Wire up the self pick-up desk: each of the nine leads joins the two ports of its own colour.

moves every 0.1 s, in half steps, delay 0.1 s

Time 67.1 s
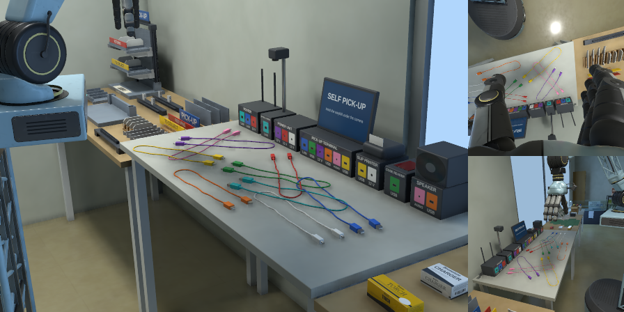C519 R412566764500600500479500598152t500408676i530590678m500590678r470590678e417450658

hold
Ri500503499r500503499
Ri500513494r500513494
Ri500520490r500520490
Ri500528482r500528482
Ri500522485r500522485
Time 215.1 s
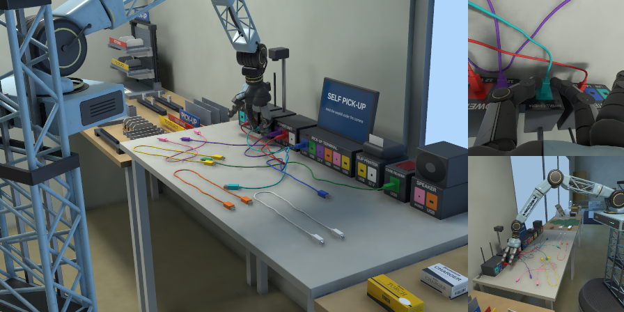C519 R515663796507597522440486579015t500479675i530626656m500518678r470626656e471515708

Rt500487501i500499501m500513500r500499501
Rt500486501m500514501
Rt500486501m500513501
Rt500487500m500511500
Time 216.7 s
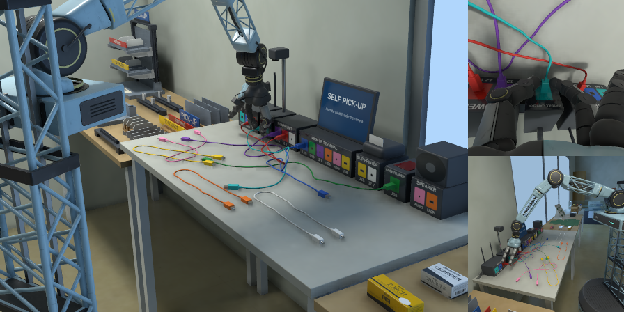C519 R515663796507597522440486579018t500477675i530622660m500518677r470623658e471515708

R488474492i500504496m500505501
R478454481500502500500i500503497m500506502
R469436463498510501500i500503497
R468436437498518501500t500499501m500501501
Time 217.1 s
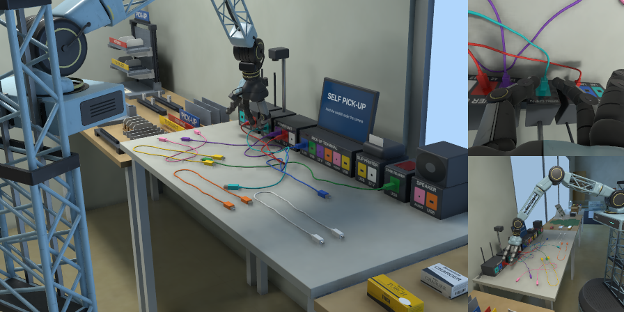C519 R511656792508597522442487580024t500476675i530622659m500523678r470624657e468506706

R481446409496524501500i500504496
R496462386494530502500m500499500
R508474378494534502500
R512478378494538502500
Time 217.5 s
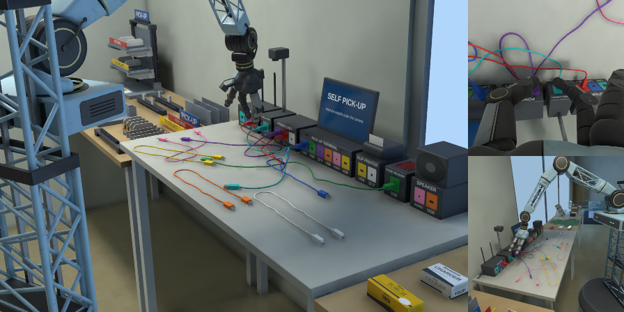C519 R509647771511598518459488591024t500475676i530622659m500523679r470624657e462489698

R517482379494540502500i500503498
R524484380495542504500
R532488379493544505500
R541490382493546505500
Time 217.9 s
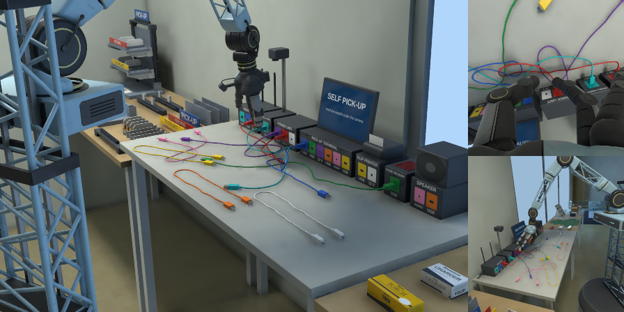C519 R513644750513598513484489598024t500475676i530624658m500522679r470624657e460481693

R549494386493546505500
R554498388495548504500
R557500389495548504500
R559500390495546504500
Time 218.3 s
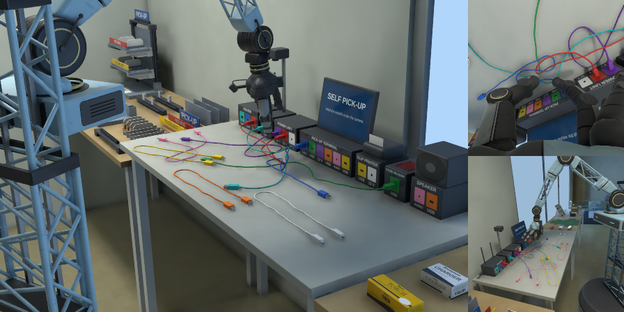C519 R524643723513599504521493597024t500475676i530625657m500522679r470624657e462477685

R560502392496546506500
R560504392496546506500
R559508390498544505500
R557512389498540505500
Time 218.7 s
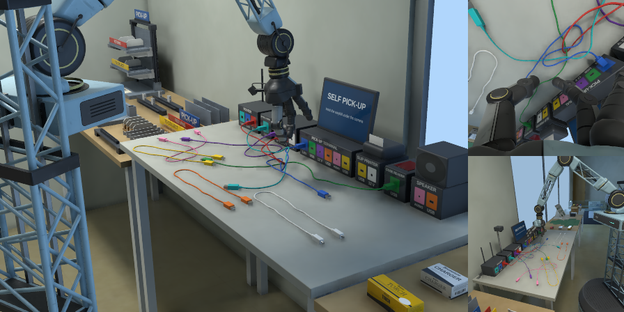C519 R536643701510600499551496586024t500475676i530625657m500522679r470624657e469479677

R556514387498538505500
R555518390500536504500
R552522393499534503500e541524461
R547530397499530503500e542530465
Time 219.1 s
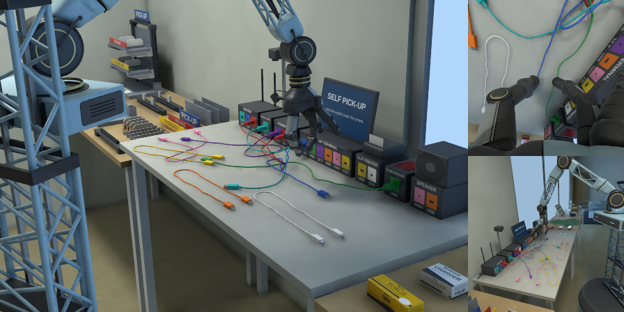C519 R547647679506600496572499570024t500475676i530625657m500522679r470624657e478483668

R541536414499522503500e542534469
R529542436501516502500
R516544464500510500500
R505540485
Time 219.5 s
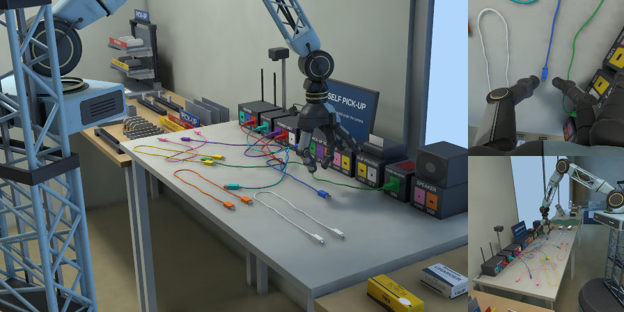C519 R553655664503600496580500560024t500475676i530625657m500522679r470624657e486490662

R502522499
hold
hold
hold
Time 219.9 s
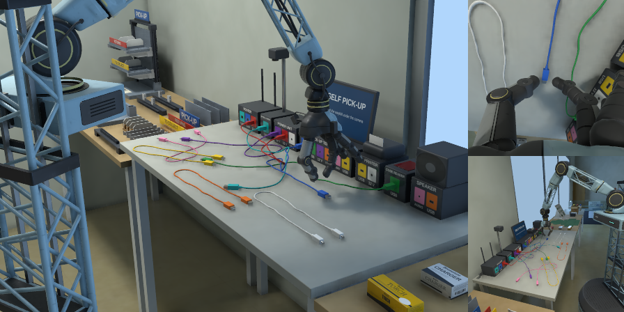C519 R553658664504600495580500560024t500475676i530625657m500522679r470624657e487492663

R502518499500496500500
R502536499500490500500
R502550499500488500500
R503548501499490498500
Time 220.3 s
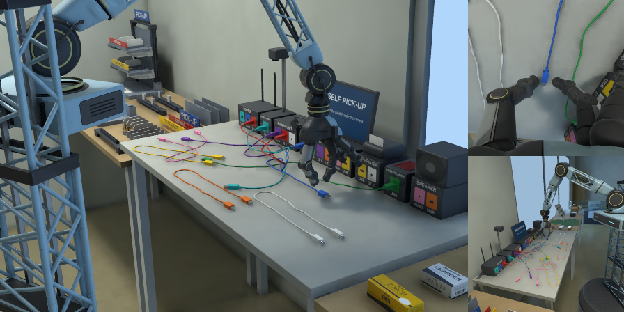C519 R553664664504600495577500564024t500475676i530625657m500522679r470624657e490496662

R500540500
R500530500
R499516498
R499506498
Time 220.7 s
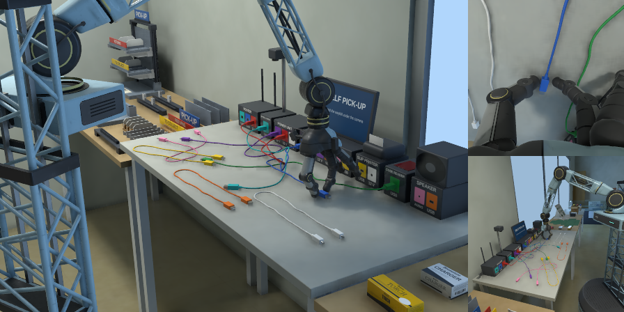C519 R554670664504600495576500566024t500475676i530625657m500522678r470624657e493501663

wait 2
Rt500503500m500496500
Rt500505500m500494500
hold
Rt500505500m500494500
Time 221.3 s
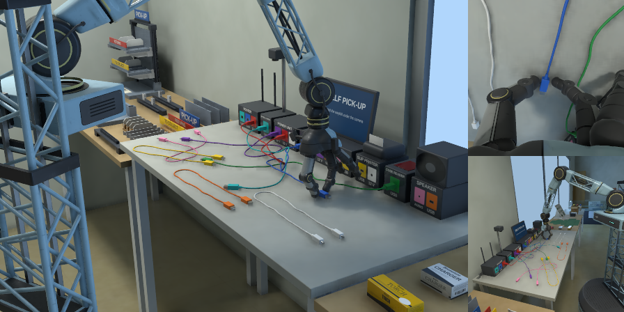C519 R553670664504600495576500566020t500476676i530625657m500520678r470624657e493501663

Rt500505500m500494500
Rt500505500m500494500
Rt500507498i500498502m500490496r500498502
R500506500t500513494i500493506m500480490r500496504
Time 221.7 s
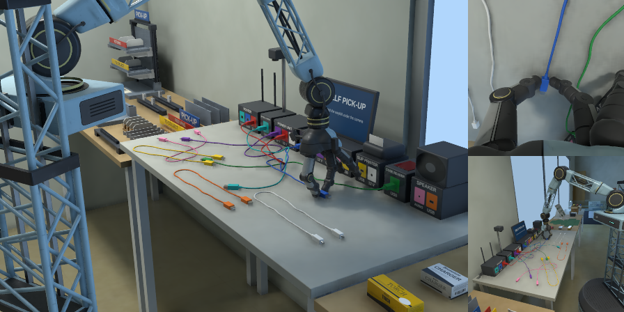C519 R554670664504600495575500566013t500479677i530625657m500515679r470624657e493501663

Rt500519491m500471484r500493506
Ri500492506m500473485r500492506
R500500500t500519492i500492506m500472486r500492506
R500494500i500492506r500492506
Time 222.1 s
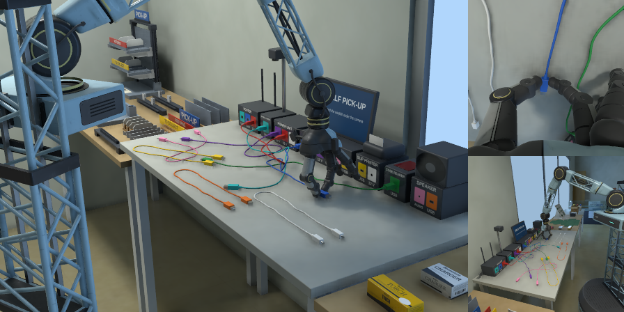C519 R554670664504600495576500566010t500481675i530617663m500514678r470617663e493501663

R500484500i500492505r500492505
R497472499i500492505r500492505
R495462498i500492505r500492505
R492454496i500492505r500492505
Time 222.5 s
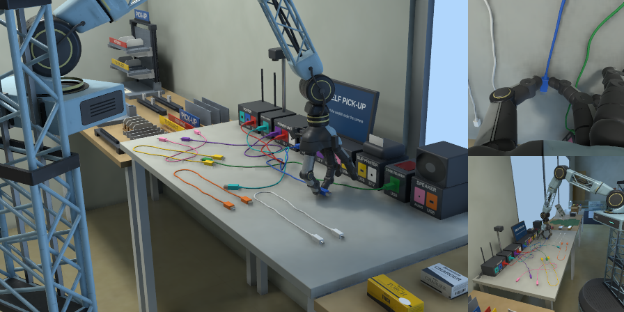C519 R553667664505600495576500566010t500481675i530607670m500514678r470608669e491497662

R490452495i500492505r500492505
R489454493i500494503r500491504
R492468495
hold
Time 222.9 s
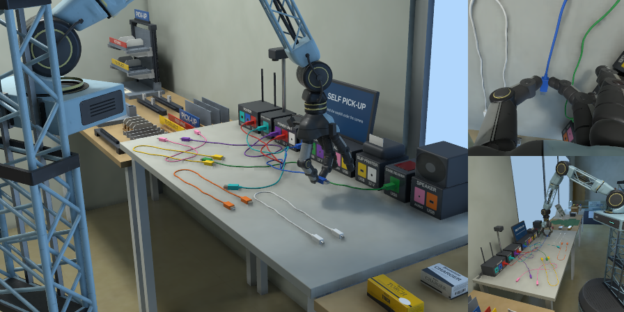C519 R552658663505600495575499566010t500481675i530599675m500514678r470599674e487491661

Ri500497501r500498501
R500500500
hold
hold
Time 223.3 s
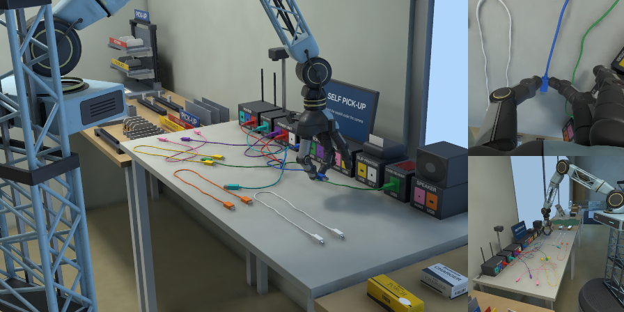C519 R551657663505600495576500566010t500481675i530595676m500514678r470595676e486489661

hold
R491472521500496500500
R480444544500492500500
R466422570500486500500
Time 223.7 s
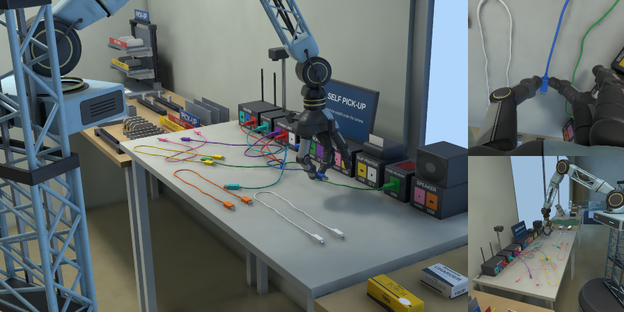C519 R550653665505600496574499567010t500481675i530595676m500514678r470594676e483485662

R458422586500482500500
R457424595500478500500
R453424597499474503500
R454426599499472503500
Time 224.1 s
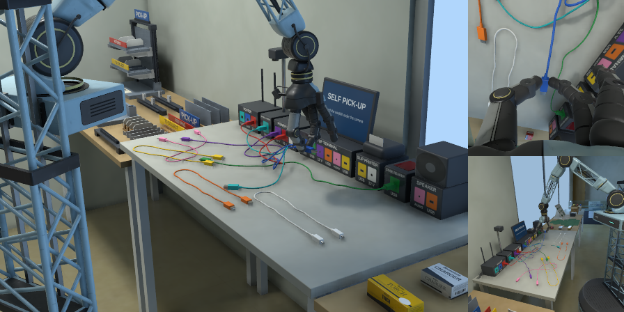C519 R542638682506600496565499576010t500481675i530595676m500514678r470594676e470474669

R454428599500472500500
R451436602500470500500
R450444606500468500500
R448458611499468503500
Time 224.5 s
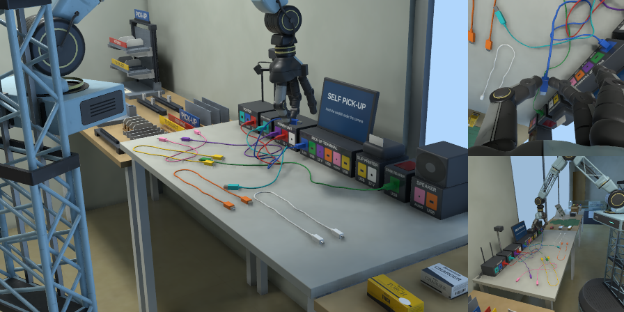C519 R532624703506600497548500588010t500481675i530595676m500514678r470594676e458466674

R448470613499466503500
R445480617500466500500
R443488617500464500500
R444496619500464500500
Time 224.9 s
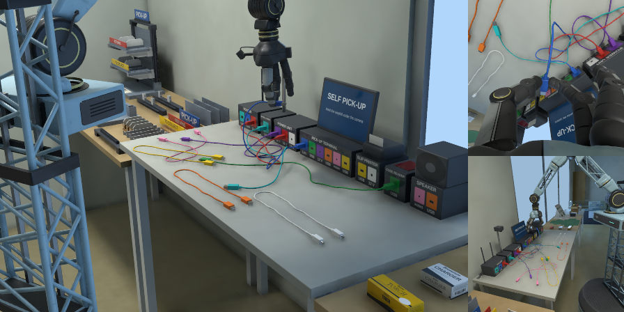C519 R522618726507600498526500597010t500481675i530595676m500514678r470594676e452466681

R446500618500464500500
R443502617503464501500
R443504617503464501500e481524547
R445512617502466499500e484532553
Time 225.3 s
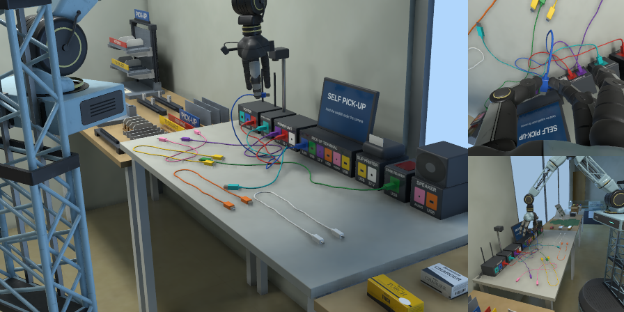C519 R510618750507600500500500600010t500481675i530595676m500514678r470594676e448470690

R445524617500466500500e489540557
R447534614500466500500
R449544609502466499500
R450556606502468499500
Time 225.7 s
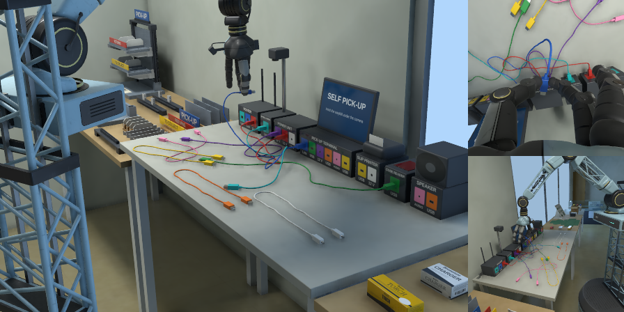C519 R500623774506600501476501597010t500481675i530595676m500514678r470594676e447479702

R451564604502470499500
R452568601502472499500
R455572598502472499500
R457574597502476499500
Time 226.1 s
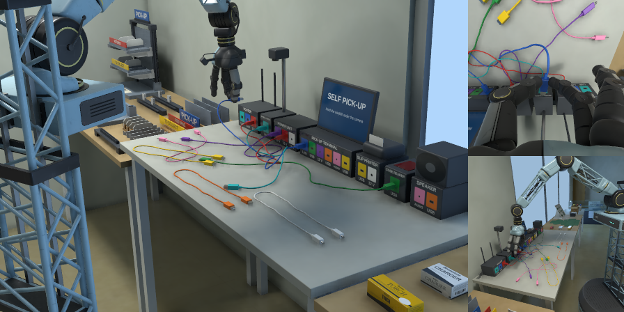C519 R490636795506600502456501590010t500481675i530595676m500514678r470594676e446495716

R463578595502478499500
R479582587502480499500
R498584575502484499500
R524574553502490499500
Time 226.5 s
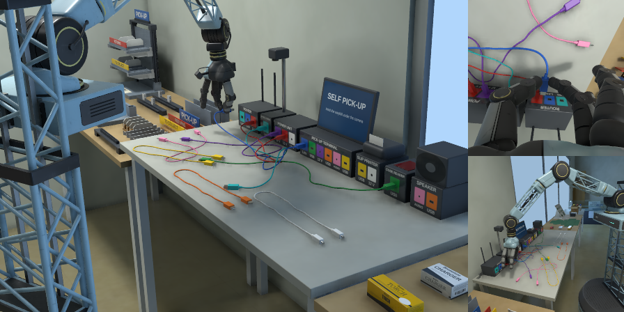C519 R484652813506600502443501582010t500481675i530595676m500514678r470594676e446516727

R541556536
R545530524
R536512516
R521502509
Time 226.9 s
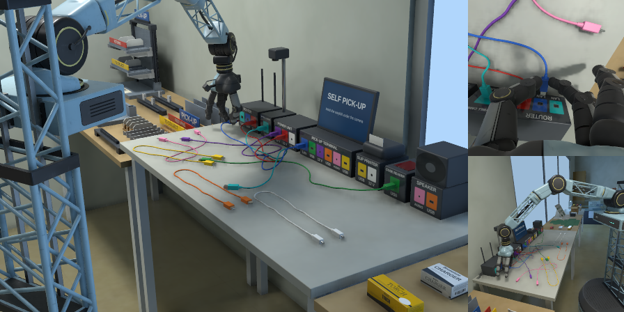C519 R491662821506600503440501580010t500481675i530595676m500514678r470594676e449530730

hold
hold
R500500500502500499500
hold
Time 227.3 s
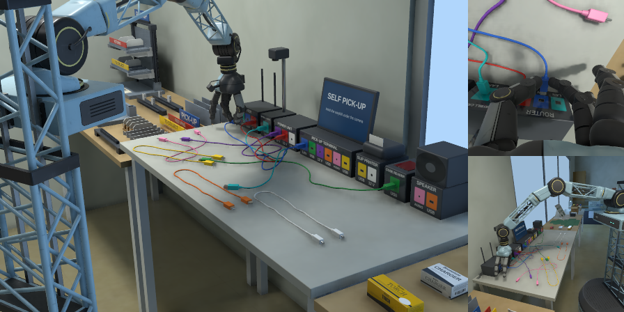C519 R492662821506600503440501580010t500481675i530595676m500514678r470594676e450530730

hold
R509500501503500501500
R517500504504500505500
R522500507504500505500
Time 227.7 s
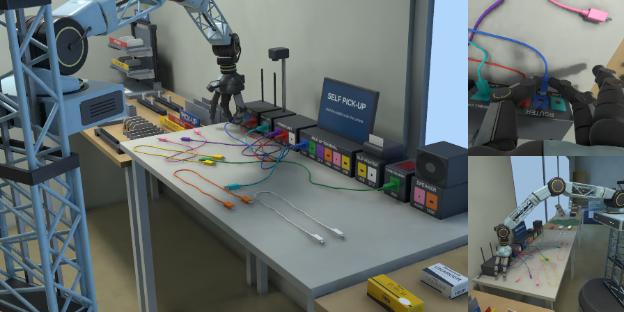C519 R493662822506600505440499580010t500481675i530595676m500514678r470594676e451531729

R519500510503500503500
R514500510
R511500507
R513500506
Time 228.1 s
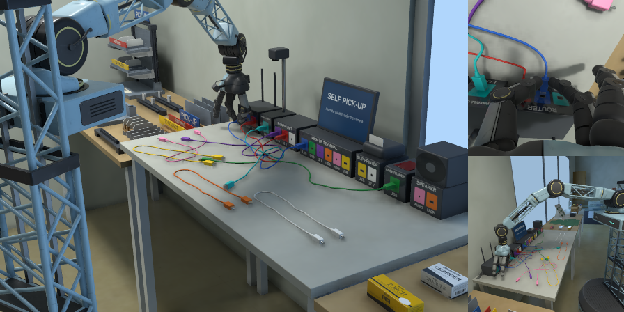C519 R497662824504600507440497580010t500481675i530595676m500514678r470594676e453534729

R510500505
R508500504
hold
hold
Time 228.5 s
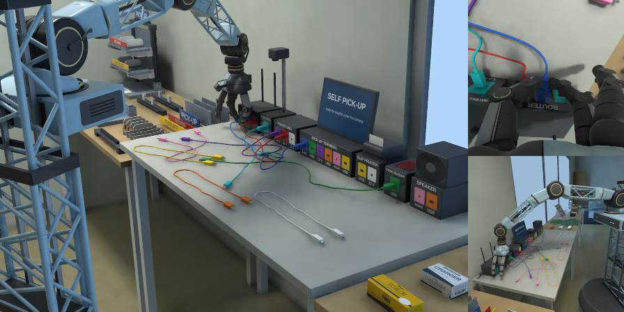C519 R498662824503600506440497580010t500481675i530595676m500514678r470594676e454536729

hold
hold
R505500502t500527487i500501500m500461477r500501500
R507500506t500531484m500456471
R509500507i500499500m500455471
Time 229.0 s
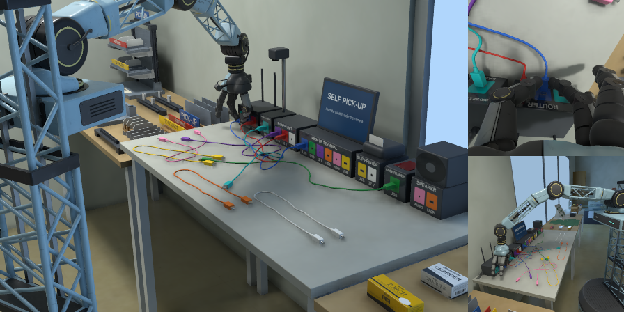C519 R498662824503600506440497580009t500481675i530596676m500514678r470595676e454536729

R514500508
R514500508r500499500
R516498509
R519500510
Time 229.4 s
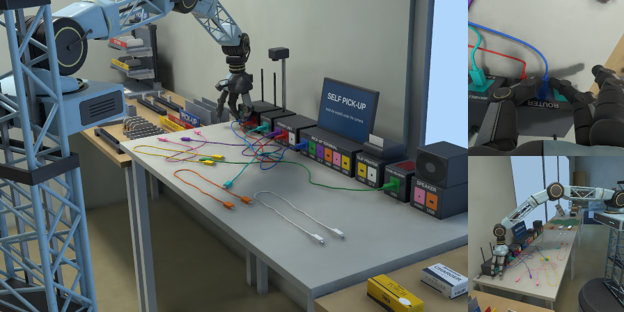C519 R499662825503600506440497580009t500482675i530594676m500514678r470594676e454538729

R521500511
R521500511
hold
R508498505
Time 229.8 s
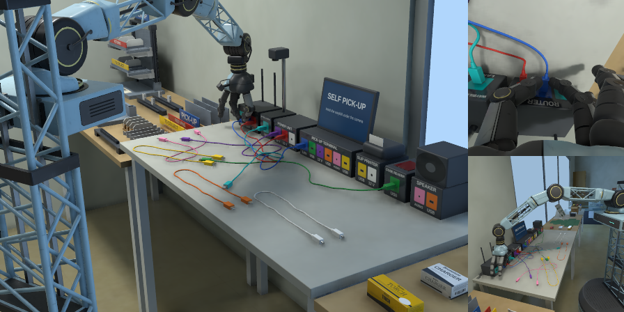C519 R500662826503600506441497580009t500482675i530594676m500514678r470594676e454540729

R505498502
R500498500
R497498499
R499498498
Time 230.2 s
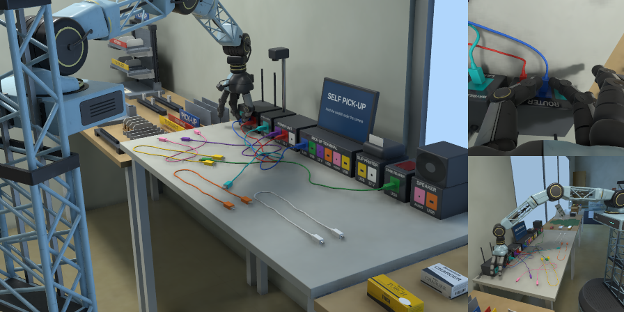C519 R500662826504600507441497580009t500482675i530594676m500514678r470594676e454538729

R499498498
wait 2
Rt500516494m500475488
Rt500501500m500499500
Rt500499500m500501500
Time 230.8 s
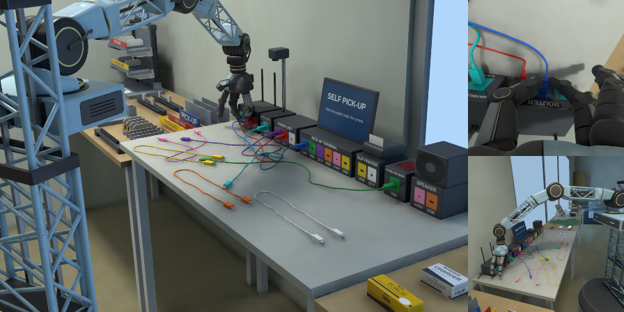C519 R500662826504600507441497580010t500481675i530594676m500515678r470594676e454538729

hold
Rt500499499
Rm500500499
Rt500496499i500502499m500504499r500502499
Rt500494500i500515492m500507499r500515492
Rt500494501i500520489r500520489
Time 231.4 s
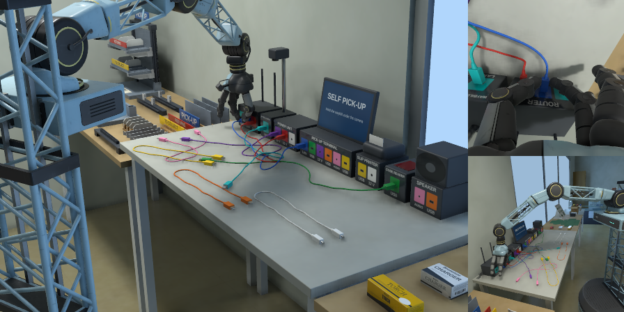C519 R500662825504600507440497580019t500477675i530598675m500519677r470598675e454538729

Rt500497501m500503500r500517490
R494488496t500499501i500514490m500501501r500514490
R485470489i500512491r500512491
R474446471500508500500i500510492e496418482
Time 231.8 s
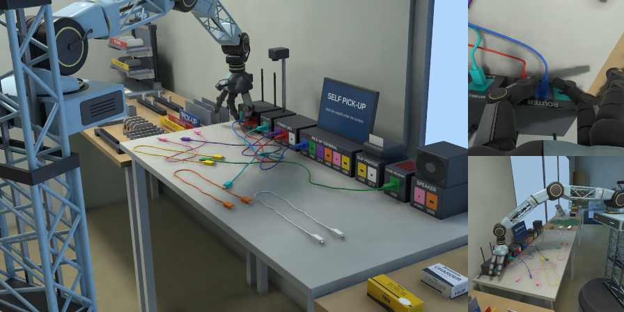C519 R498660825504600507440497580026t500474676i530618662m500523678r470619662e453534728

R465432451500522500500t500501500r500506495e497390469
R467434423498536501500e491374459
R476450396498548501500e488378456
R490468376498556501500e479388456
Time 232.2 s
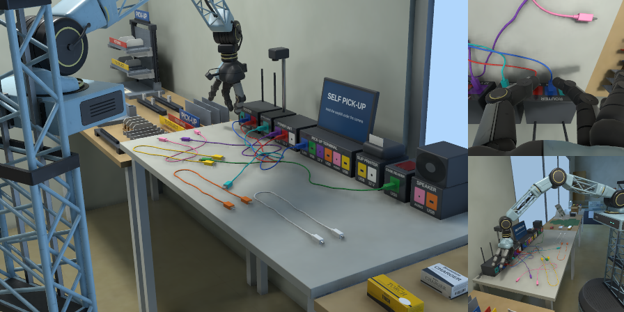C519 R492648810506600506460497591025t500475676i530624657m500523678r470624657e452510721

R496476369498562501500e476402460
R498480368496568501500e471414464
R498484368496572501500e469426469
R498490368496576501500
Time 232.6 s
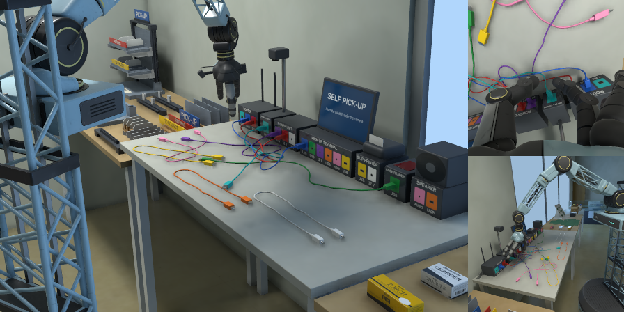C519 R492644784507600503505497600025t500475676i530624657m500523678r470624657e446491713

R498492368496580501500
R498496368497582503500
R500498368497582503500
R500500368496582501500
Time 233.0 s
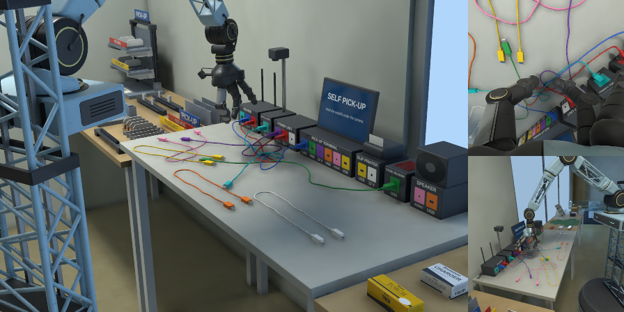C519 R491642760506600499552498585025t500475676i530624657m500523678r470624657e442482709

R498502368496580501500
R496504369498578501500
R498508370499578503500
R498510368499574503500
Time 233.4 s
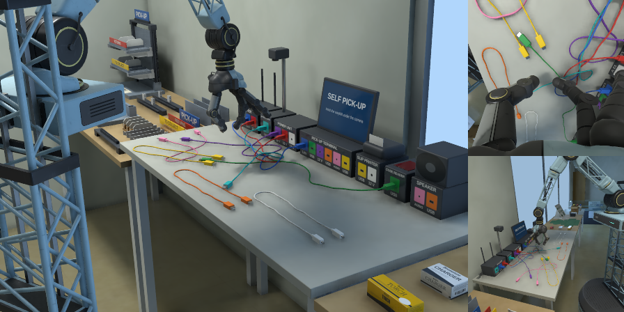C519 R490643730503600495593499537025t500475676i530624657m500523678r470624657e440474702

R498514370499570503500
R498518370498564501500
R499524372498560501500
R499530383499550503500
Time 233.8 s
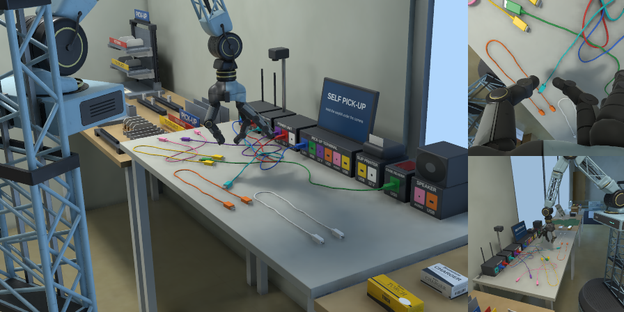C519 R490647704500600494600499491025t500475676i530624657m500523678r470624657e446471694

R498538398499540503500
R499546428498528501500
R498548460498516501500
R499538485500506500500
